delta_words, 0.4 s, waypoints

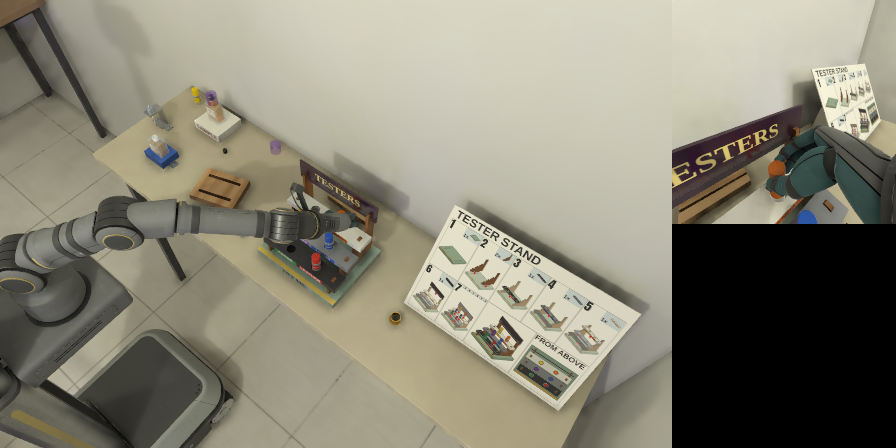R 14 997 702, 8 73 67, 99 4 -16, 15, tips 12 27 106, 19 54 105, 4 54 103. Base. Camera 1171, 0 83 56, 100 0 0

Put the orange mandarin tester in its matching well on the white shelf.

R down 4 close 14t500506499i500498500m500497499 B500500500
